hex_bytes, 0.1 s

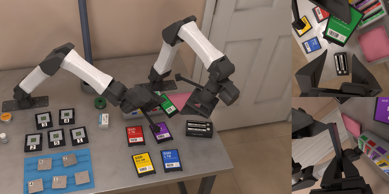R 112 984 964, 65 29 71, -47 88 7, 6. L 197 984 931, -35 93 -6, 40 21 89, 75. Camera 1109, 3 71 71, 100 -4 0

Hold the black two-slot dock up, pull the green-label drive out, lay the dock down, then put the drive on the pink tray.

800800800800800800FFF8C37BF7B38097B28D6019
